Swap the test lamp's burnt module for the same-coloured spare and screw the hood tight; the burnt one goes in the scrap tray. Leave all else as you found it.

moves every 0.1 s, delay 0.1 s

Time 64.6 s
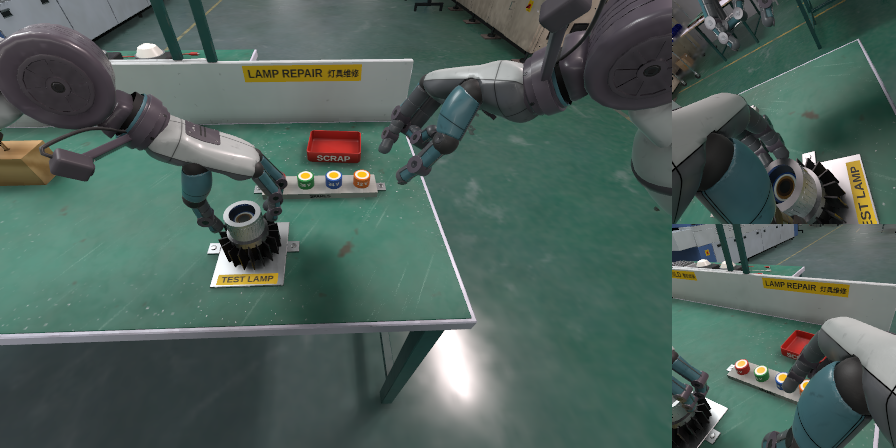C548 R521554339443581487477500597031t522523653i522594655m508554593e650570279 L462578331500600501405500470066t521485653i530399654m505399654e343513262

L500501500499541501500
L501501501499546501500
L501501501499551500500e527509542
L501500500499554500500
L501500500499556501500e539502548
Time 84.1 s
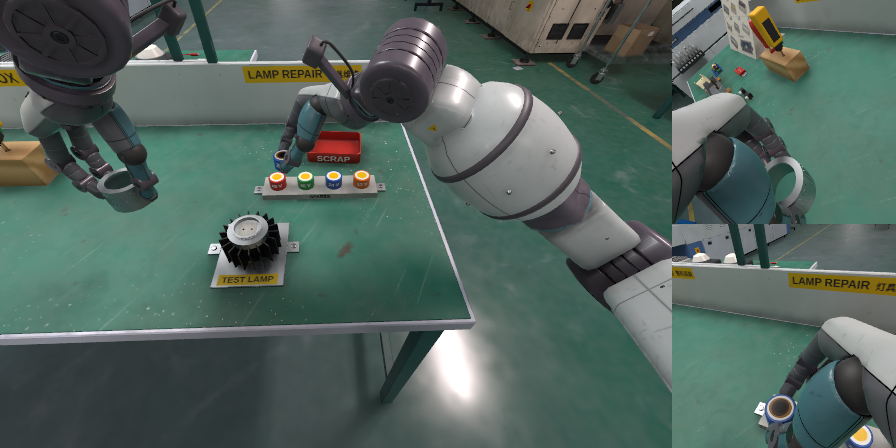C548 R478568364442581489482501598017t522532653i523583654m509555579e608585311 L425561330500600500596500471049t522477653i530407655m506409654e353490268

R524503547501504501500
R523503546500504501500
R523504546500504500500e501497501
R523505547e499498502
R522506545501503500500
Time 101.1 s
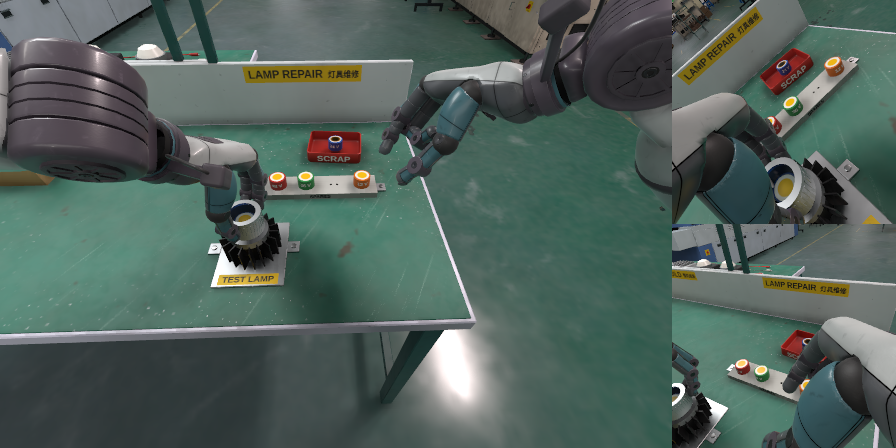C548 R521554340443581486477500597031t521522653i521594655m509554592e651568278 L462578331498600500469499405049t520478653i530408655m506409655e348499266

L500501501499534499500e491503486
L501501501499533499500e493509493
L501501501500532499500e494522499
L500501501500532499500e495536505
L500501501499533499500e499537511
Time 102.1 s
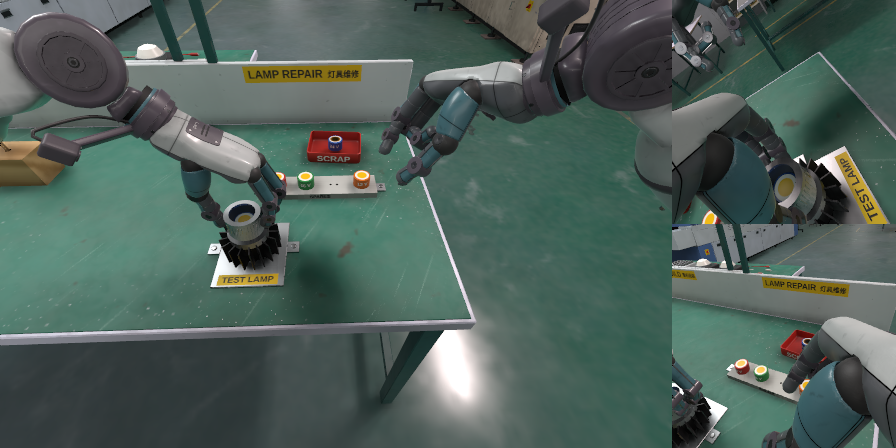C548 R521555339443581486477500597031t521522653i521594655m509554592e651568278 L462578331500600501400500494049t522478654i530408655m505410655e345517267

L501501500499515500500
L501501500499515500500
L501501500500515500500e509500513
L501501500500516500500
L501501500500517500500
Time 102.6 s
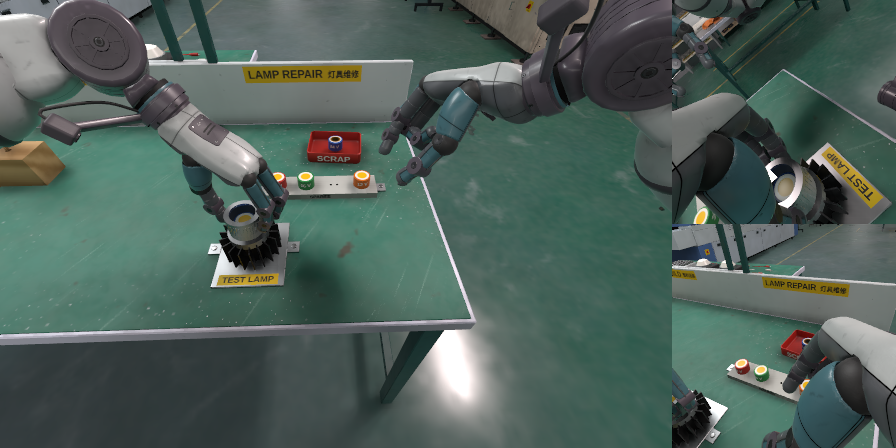C548 R521555340443581486477500597031t521522653i521594655m509554592e651568278 L463579332500600501402500522049t522478654i530408655m505410655e349520273

L501501500499517500500
L501501500499517500500
L501501499499518501500e511502516
L501501499500518501500t500476495
L501501500499521501500e515500519
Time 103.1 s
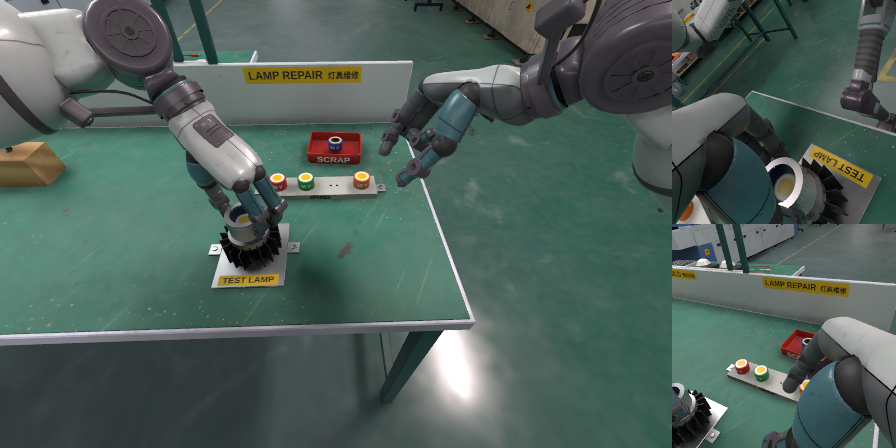C548 R521555340443581486477500597031t521522653i521594655m509554592e651568278 L463579331500600501414500551049t522478654i530408655m505410655e354522281

L501501500499534500500
L501501499500547501500e533499536
L501501500500553501500e537491537
L501501500500554502500t502474495i500516497e540489536
L501501499500554502500e538486531
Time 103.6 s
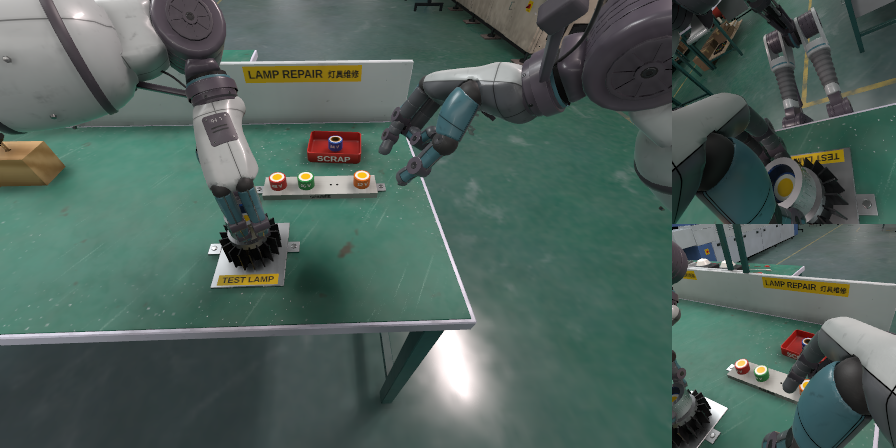C548 R521555339443581486477500597031t521522653i521594655m509554592e651568278 L462578331502600501463500593049t521478653i530408655m505410655e366520294

L501501500500555502500e538464525
L501501500500555502500e540441518
L501501500501553502500e534445511
L501501500501547502500e526456505
L500501500501539501500t500482497i499512498m501505499e519473503
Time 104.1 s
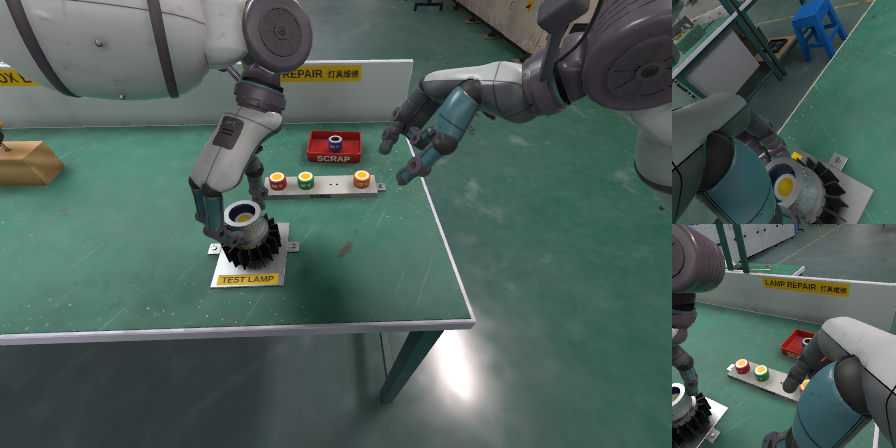C548 R521555340443581486477500597031t521522653i521594655m509554592e651568278 L462579331501600500555500583049t522478653i531408655m505410655e384502305

L500501500500523501500t500495500i500504500m500501500
Lt500501500i500499500m500499500
hold
Lt499501500m500499500
L500501500501500500500i500499500m500499500
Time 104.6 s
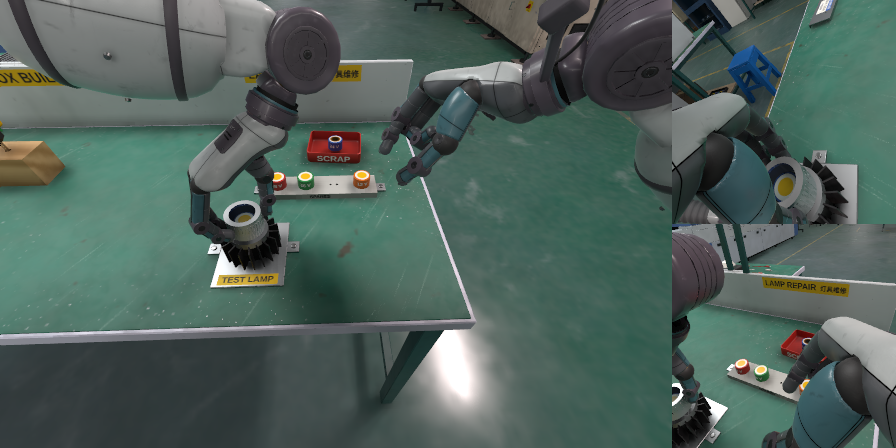C548 R521555339443581486477500597031t521522653i521594655m509554592e651568278 L462579331500600499582500558053t522480654i531406655m506408655e388495306

Lt500503500i500497500m500497500
Lt500506500i500493500m500491500
L500500500500496500500i499493500
L500500500500483500500t500503500i499497500
L500500500500467500500e493504497
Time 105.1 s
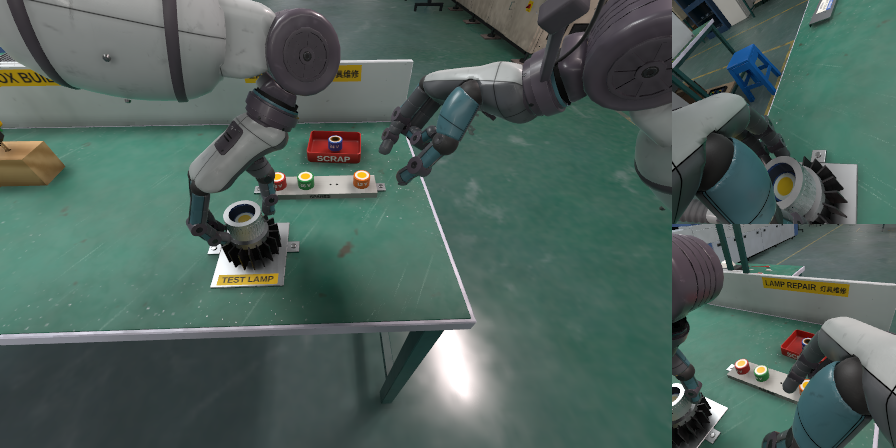C548 R521555339443581486477500597031t521522653i521594655m509554592e651568278 L462579331501600500580500559065t522485654i530399655m505400655e388495306

L499500500500455500500t500499500e488502493
L499500501499448500500e482503489
L499499500499445499500e474504483
L500500500499444499500e468505478
L499499500500444499500e463505472
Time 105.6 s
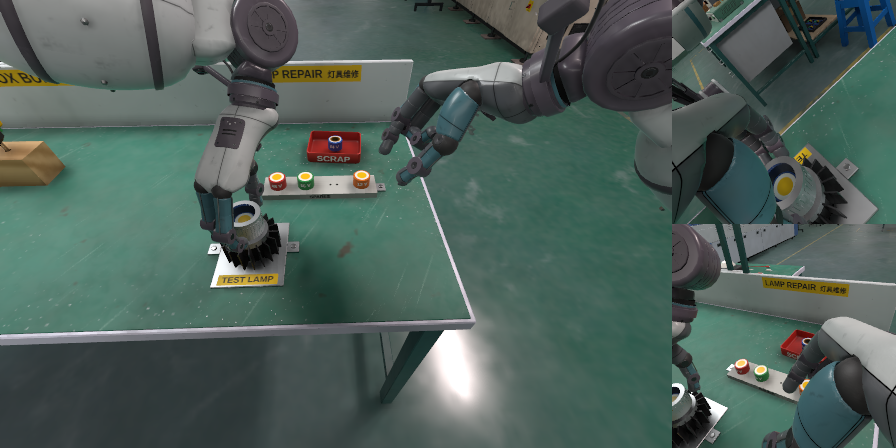C548 R521555339443581486477500597031t521522653i521594655m509554592e651568278 L462579331500600500515500599066t522485654i530399655m505399655e381497301

L499499500500444499500e458514468
L499499500500444499500
L499499500500444498500
L500499500501444498500e461500454
L500499499501445498500e467491453
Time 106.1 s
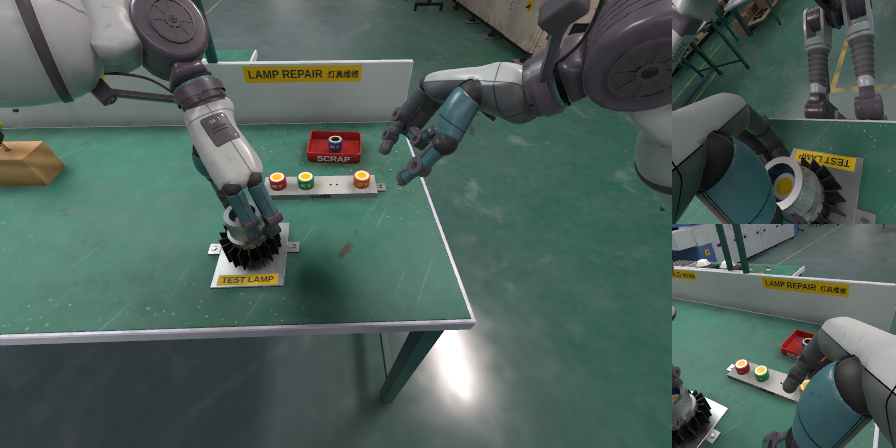C548 R521555339443581486477500597031t521522653i521594655m509554592e651568278 L462579331498600500425499566066t522485654i530399655m505399655e361501285

L501498499501449498500
L500498500501454498500e482480462
L500499500501460498500
L501498500501468499500
L501499499501473499500e503470483
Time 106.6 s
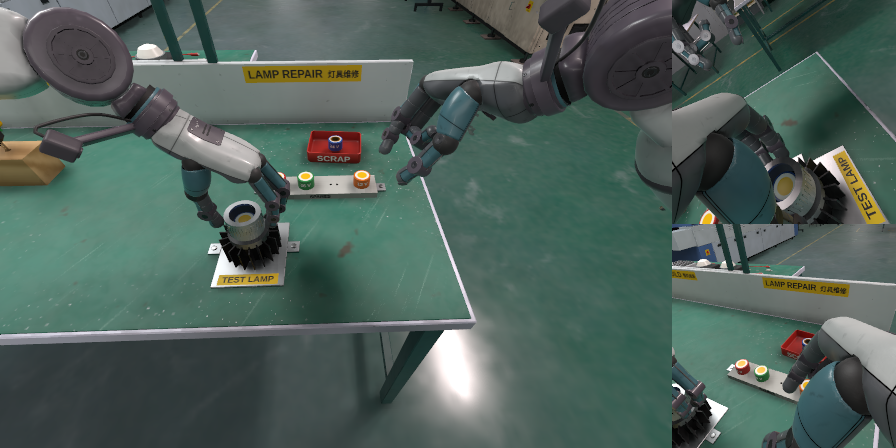C548 R521554339443581486477500597031t521522653i521594655m509554592e651568278 L462579332499600499401499484066t522485654i530399655m505399655e350492265

L501499499501474500500e505472487
L500499499501475500500e503481489
L500500500501475500500e500492493
L500500500501475500500e498502497
L500499500501476500500e494512499
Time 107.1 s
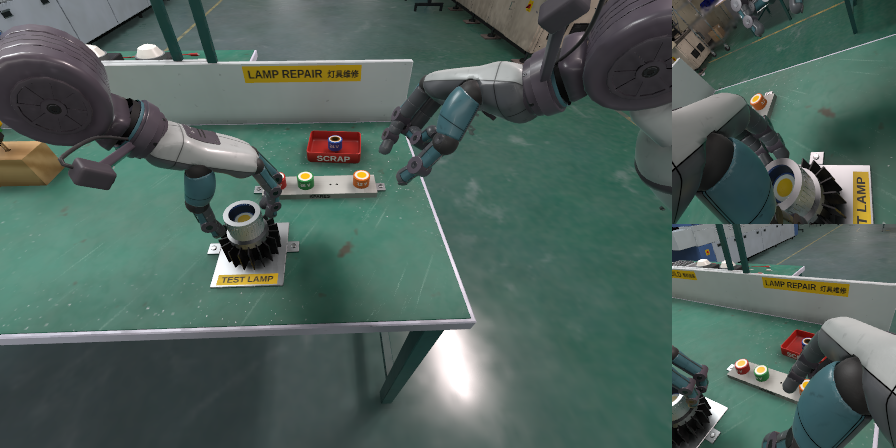C548 R521554339443581486477500597031t521522653i521594655m509554592e651568278 L462578331500600499419500441066t522485654i530399655m505399655e351482259

L500500500500475500500e492521503
L500500500500470500500e494529510
L500500501501465500500e496534517
L500499501501461500500e503533526
L500500500500456500500e515527538
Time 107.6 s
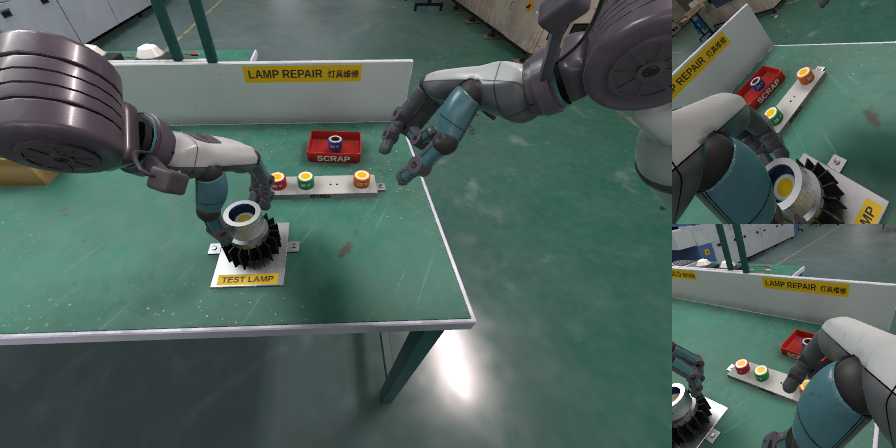C548 R521554339443581486477500597031t521522653i521594655m509554592e651568278 L462578331500600500459499409066t522485654i530399655m505399655e349493263

L501500500500452500500
L502501500500448501500
L502500500500446501500e553484556
L502501499499445501500e558480552
L501500499499445502500e556479545
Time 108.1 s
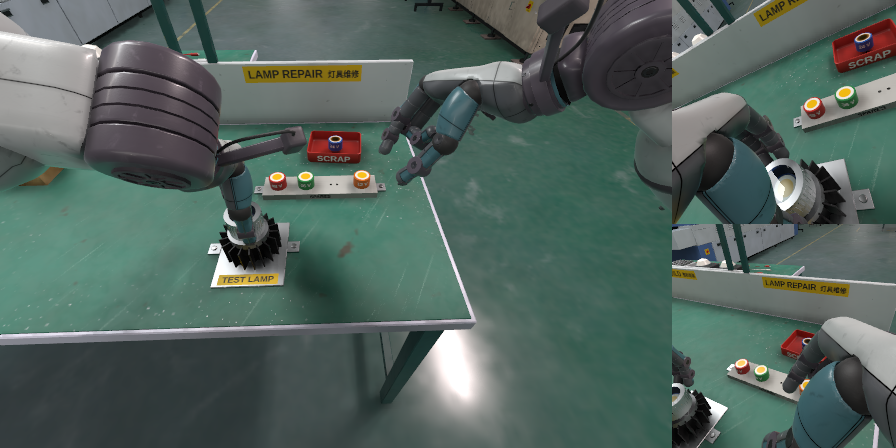C548 R521555339443581486477500597031t521522653i521594655m509554592e651568278 L462578331502600500544499410066t522485654i530399655m505399655e363497285

L501500499498450502500
L501500500498457502500i500501500m500502500e542482525
L500500499498472502500t500496500i500504500m500505500e531478513
Lt500492500i500508500m500508500
L500500499499498501500t500490500i500510500m500510500
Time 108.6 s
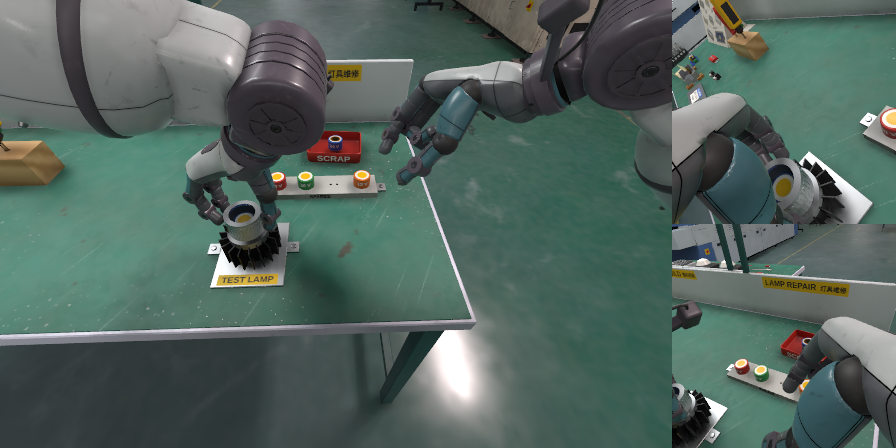C548 R521555339443581486477500597031t521522653i521594655m509554592e651568278 L462578331501600501595500469063t522484654i530400655m505401655e384488300

Lt500491500i500501500m500506500
Lt500498499i500503499m500502499
Lt501484497i500511498m501505498
L501501499500501500500t502472493i500520496m501510497
L500500499500513500500t503465491i499524495m501513497
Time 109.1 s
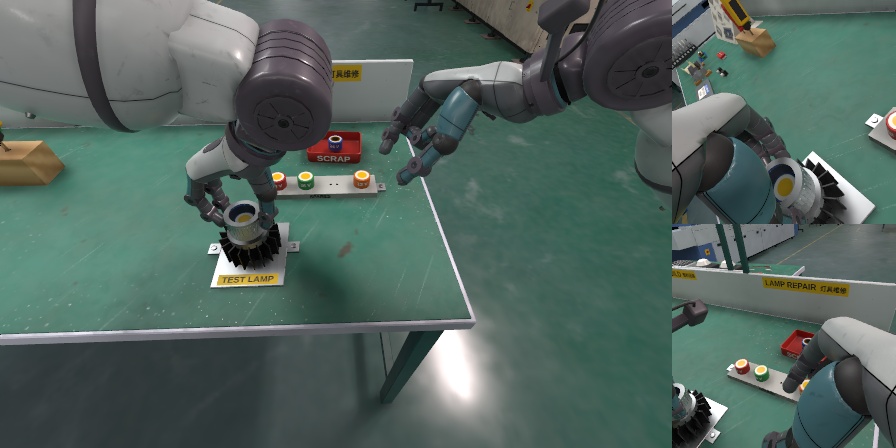C548 R521555339443581486477500597031t521522653i521594655m509554592e651568278 L462578331500600500596500471051t522477653i530405655m506406655e385487300

L500500500500528500500t503467491e482497486
L500500500500542500500t503466491i499525494m500514496
L500500500500550499500t503466491e459505467
L500500500500554499500t503467492i500524495e448508457
L499500500501555499500t503469492i500522495m501512497
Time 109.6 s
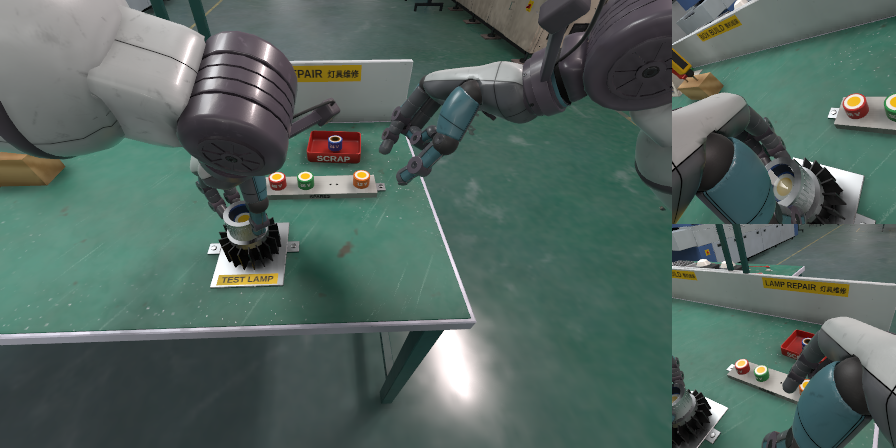C548 R521554339443581486477500597031t521522653i521594655m509554592e651568278 L462578331499600499567500425049t521476653i530406655m505407654e374488292

L499500500501553499500t503470493i500521496e447521448
L499500501501551499500t503472493i500519496m501511497
L500500501500547499500m501510497e463519456
L500500501500541499500t502473494i499518497
L500500501500538499500e480509472
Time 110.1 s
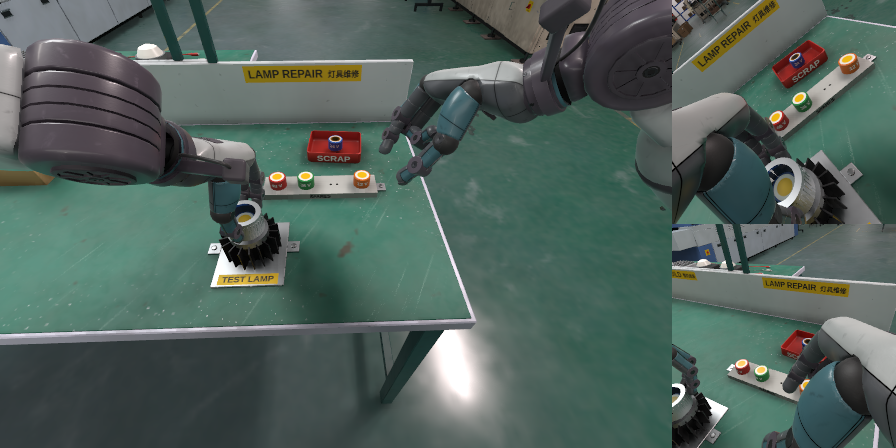C548 R521554339443581486477500597031t521522653i521594655m509554592e651568278 L462578331498600499480499402050t521477653i531407655m506407654e351496269

L500500501500536498500t503472494m500510498
L500500501500533498500
L500500502499531499500e493513495
L500500502499530499500t502473494m501509497e494525501
L500500502499531499500e495535506
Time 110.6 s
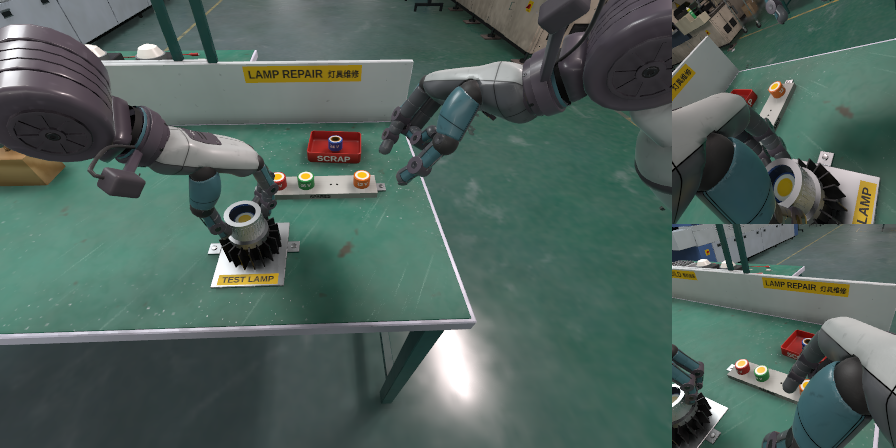C548 R521554340443581486477500597031t521522653i521594655m509554592e651568278 L462578331499600500426499433050t522478653i530407655m505408655e345501260

L500500501500532499500t501474495i500516497m501508498e498537510
L500500501499533500500
L500500501499536500500
L500500501499541500500e515511528
Re500500500 L500500501499541500500
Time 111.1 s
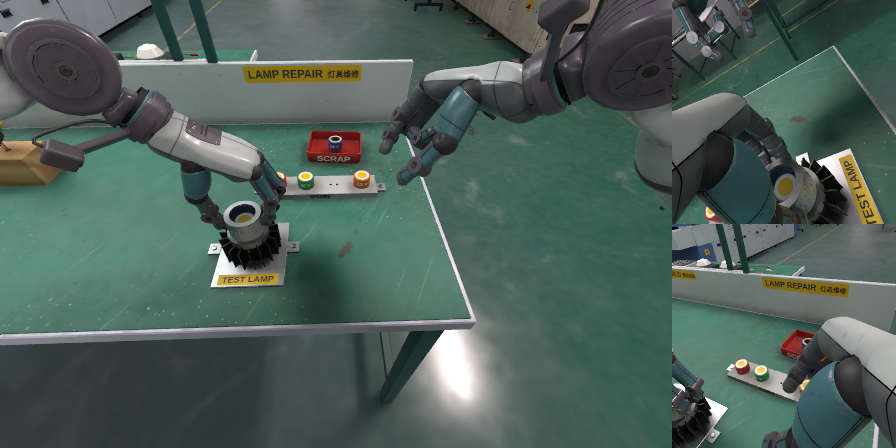C548 R521554339443581486477500597031t521522653i521594655m509554592e651568278 L462578331499600501401499486050t522478653i531407655m506408655e345515266

L501500501499533500500
L501500501499524500500e514505522
L501500501499519500500
L501500501499518501500
L501500501499518501500e514499518
